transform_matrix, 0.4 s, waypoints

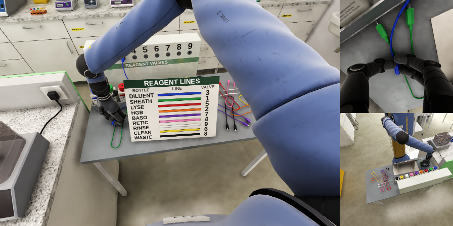R 717 134 808, 0 0 -100, -61 -79 0, 0, tips 0 -12 159, 15 4 160, -15 18 159. Base. Camera 132 -21 1507, 62 -16 -77, -25 -97 0
matrix: 0.793 -0.609 -0.004 0.717 -0.609 -0.793 0.002 0.134 -0.004 0.001 -1.000 0.808; gripper: 0.000; thumb: 0.000 -0.012 0.159; index: 0.015 0.004 0.160; middle: -0.015 0.018 0.159
base: 0.000 0.000 0.000

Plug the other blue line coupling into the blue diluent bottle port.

matrix: 0.793 -0.609 -0.003 0.716 -0.609 -0.793 0.002 0.133 -0.004 0.000 -1.000 0.805; thumb: 0.000 -0.001 0.152; index: 0.015 -0.006 0.154; middle: -0.015 0.009 0.155
